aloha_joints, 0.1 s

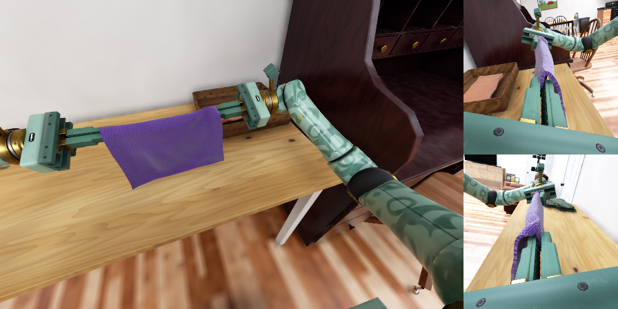R joints 62 30 -30 88 148 -82 -59, 563 -70 1016, -7 100 -3, 92 8 38, 4. L joints 51 44 -20 96 155 -82 -60, 541 174 1014, 6 -100 -3, -93 -4 -38, 4. Torso joints 204. Base. Head -14 46. Camera 206 -20 1238, 68 -17 -72, -25 -97 0
[0.897, 0.775, -0.349, 1.677, 2.706, -1.435, -1.053, 0.04, 1.081, 0.520, -0.524, 1.543, 2.584, -1.438, -1.031, 0.04, 0.204, 0.000, 0.000, 0.000, -0.250, 0.799]

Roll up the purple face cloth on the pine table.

[0.914, 0.801, -0.389, 1.670, 2.731, -1.413, -0.822, 0.00, 1.106, 0.558, -0.585, 1.534, 2.631, -1.395, -0.821, 0.00, 0.205, 0.000, 0.000, 0.000, -0.248, 0.799]
